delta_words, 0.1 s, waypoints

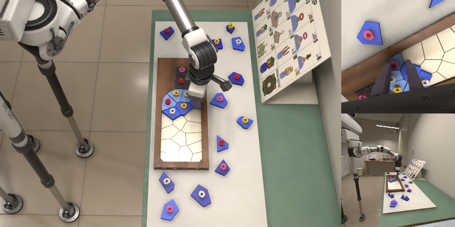R 83 1170 739, -1 100 1, -27 0 -96, 28. Base. Camera 1246, 0 86 50, 100 0 0

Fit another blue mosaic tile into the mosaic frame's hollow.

R right 49 down 4 away 17 cw 15 tipright 1 B500500500
